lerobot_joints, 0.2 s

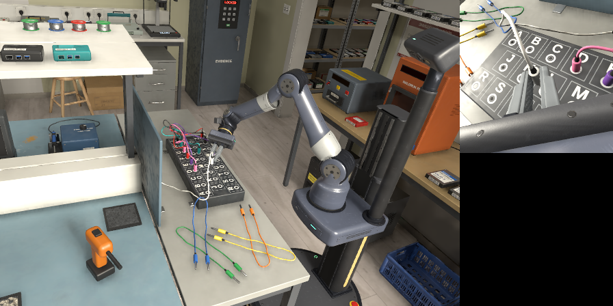R joints 58 49 79 57 79 -128, 457 -296 117, 60 58 -55, 69 -72 0, 12. Torso joints 471. Base. Camera 997 852 924, -40 -75 -52, -91 41 12
{"j1.pos": 58.3, "j2.pos": 48.5, "j3.pos": 79.4, "j4.pos": 56.5, "j5.pos": 78.7, "j6.pos": -128.3, "grip.pos": 11, "t1.pos": 471.4, "forward.pos": 0.0, "left.pos": 0.0, "turn_left.pos": 0.0}

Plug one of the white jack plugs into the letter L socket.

{"j1.pos": 58.8, "j2.pos": 49.5, "j3.pos": 79.3, "j4.pos": 57.4, "j5.pos": 79.3, "j6.pos": -129.5, "grip.pos": 0, "t1.pos": 471.4, "forward.pos": 0.1, "left.pos": 0.1, "turn_left.pos": 0.0}
